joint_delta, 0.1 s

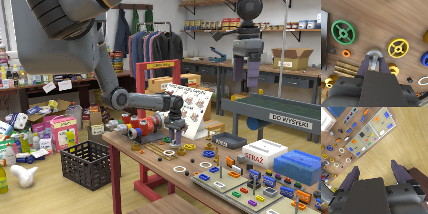R joints 115 15 -113 86 -75 26 160, 529 -78 453, 0 0 -100, 0 -100 0, 94. L joints 11 8 34 68 -5 -82 12, 422 509 37, 0 0 -100, 67 -75 1, 31. Torso joints 658. Base. Camera 160 -923 606, 13 96 -25, 99 -13 -2

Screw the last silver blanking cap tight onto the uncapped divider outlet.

L500500500500500500500469 B500500500
